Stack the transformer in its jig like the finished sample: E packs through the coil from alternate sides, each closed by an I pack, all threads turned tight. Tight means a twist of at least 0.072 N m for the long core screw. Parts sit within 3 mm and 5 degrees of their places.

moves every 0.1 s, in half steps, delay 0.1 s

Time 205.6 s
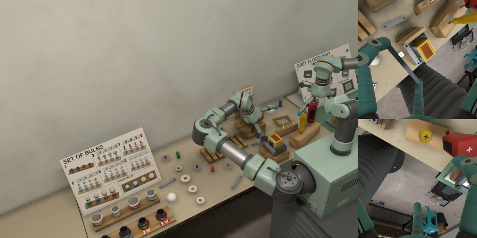C539 R638768572500600499590500544142t500388626i562535646m439535646e708709559 L576782565545587522578450538137t500612626i554475648m447474648e502724501

L560552476
L528558485
L511552494
L504540498
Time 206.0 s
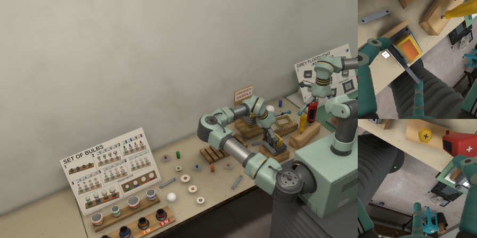C539 R638768572500600499590500544142t500388626i562535646m439535646e707709559 L586790561545587522578450538137t500612626i554475648m447474648e505728504

L504532501
L501524501
L494520497
L483514489
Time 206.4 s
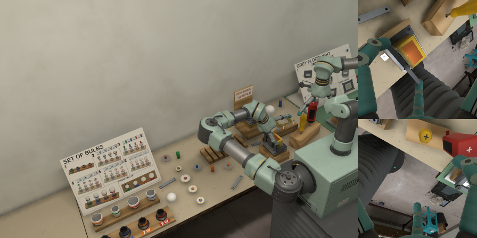C539 R638768572500600499590500544142t500388626i562535646m439535646e707709559 L586795562545586522578450538137t500612626i554475648m447474648e505731506

L468508482
L456512476
L451520474
L452532475e470518473
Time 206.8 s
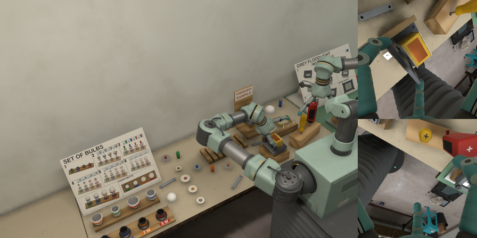C539 R638768572500600500590500544142t500388626i562535646m439535646e707709559 L582797560545586522578450538136t500612626i554476648m447476648e501732502

L457542479
L467544483
L475546486
L483538489
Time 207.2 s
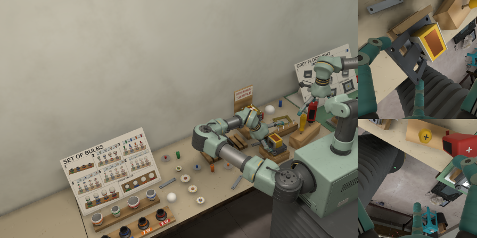C539 R638768572500600499590500544142t500388626i562535646m439535646e708709559 L576803557545586522578450538136t500612626i554476648m447476648e498736499

L490530493
hold
hold
hold
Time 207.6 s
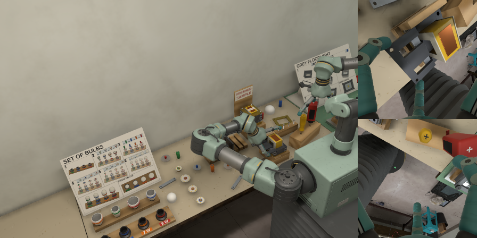C539 R638768572500600499590500544142t500388626i562535646m439535646e708709559 L574808557545586522578450538136t500612626i554476648m447476648e497738498

hold
hold
L500498497
L501498499
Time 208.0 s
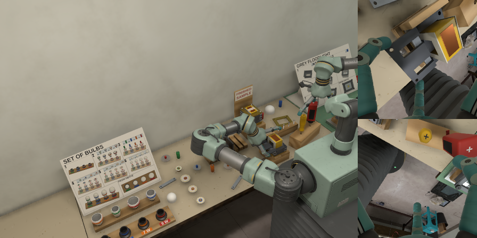C539 R638768572500600499590500544142t500388626i562535646m439535646e708709559 L574808557545586522578450538136t500612626i554476648m447476648e497738498

L504500498497498500500
L507500501
L511498502
L516498504500500500500
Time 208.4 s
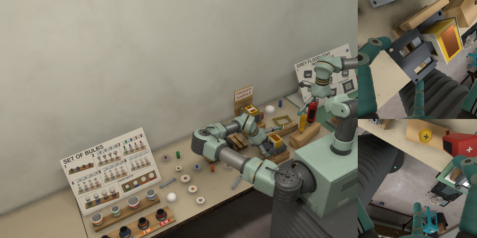C539 R638768572500600499590500544142t500388626i562535646m439535646e708709559 L575808557545587521577450539136t500612626i554476648m447476648e498739499

L516496504
L516498504
L514498505
L514498505
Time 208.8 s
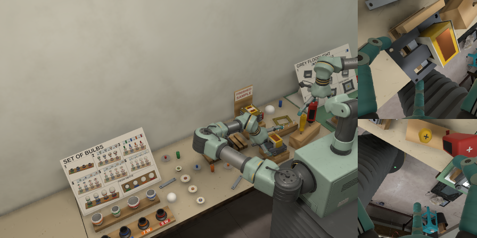C539 R638768572500600499590500544142t500388626i562535646m439535646e708709559 L577808558545587521577450539136t500612626i554476648m447476648e499739501

L514498505
L514498505
L513498504
L513498504
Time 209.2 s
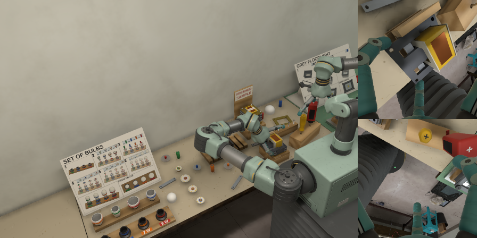C539 R638768572500600499590500544142t500388626i562535646m439535646e708709559 L579808559545587521577450539136t500612626i554476648m447476648e501739502

L511498502
L510498501
L507498501
hold
